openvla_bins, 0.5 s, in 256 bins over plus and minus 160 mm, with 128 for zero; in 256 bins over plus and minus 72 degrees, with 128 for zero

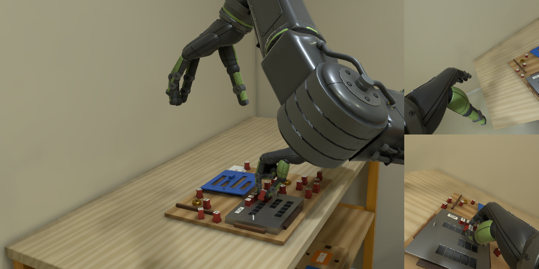R 159 143 1096, -30 94 18, -82 -35 45, 1, tips 15 35 124, 16 58 125, 7 45 62, -10 43 56, -22 42 51. L 16 -64 755, 5 96 27, 91 6 -41, 96, tips 15 12 123, 21 -106 124, 4 -106 125, -13 -107 122, -28 -104 102. Base. Camera 515, -5 -96 -27

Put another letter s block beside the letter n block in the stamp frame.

128 131 129 128 128 128 0 128 128 128 128 128 128 128 128 128 128 128 128 128 128 128 128 128 128 128 128 128 255 128 128 128 128 128 128 128 128 128 128 128 128 128 128 128 128 128 128
